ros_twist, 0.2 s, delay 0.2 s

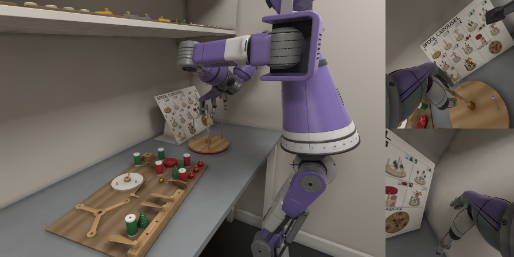R 490 -400 172, 27 -32 -91, 59 -69 42, 96, tips 15 -12 123, 21 106 124, 4 106 125, -13 107 122. L 428 -86 180, 3 2 -100, -100 -3 -3, 28, tips 15 -25 124, 24 -68 126, 6 -68 125, -10 -41 66. Base. Camera -135 899 501, 53 -78 -33, -84 -54 -4

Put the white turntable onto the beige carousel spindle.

right_twist: {linear: {x: 0.000, y: 0.000, z: 0.000}, angular: {x: 0.00, y: 0.00, z: 0.00}}
right_gripper: {position: 0.096}
right_thumb: {thumb_x: 0.000, thumb_y: 0.000, thumb_z: 0.000}
right_index: {index_x: 0.000, index_y: 0.000, index_z: 0.000}
right_middle: {middle_x: 0.000, middle_y: 0.000, middle_z: 0.000}
right_ring: {ring_x: 0.000, ring_y: 0.000, ring_z: 0.000}
left_twist: {linear: {x: -0.002, y: 0.006, z: 0.002}, angular: {x: 0.00, y: 0.00, z: 0.00}}
left_gripper: {position: 0.028}
left_thumb: {thumb_x: 0.000, thumb_y: 0.000, thumb_z: 0.000}
left_index: {index_x: 0.000, index_y: 0.000, index_z: 0.000}
left_middle: {middle_x: 0.000, middle_y: 0.000, middle_z: 0.000}
left_ring: {ring_x: 0.000, ring_y: 0.000, ring_z: 0.000}
cmd_vel: {linear: {x: 0.000, y: 0.000}, angular: {z: 0.00}}
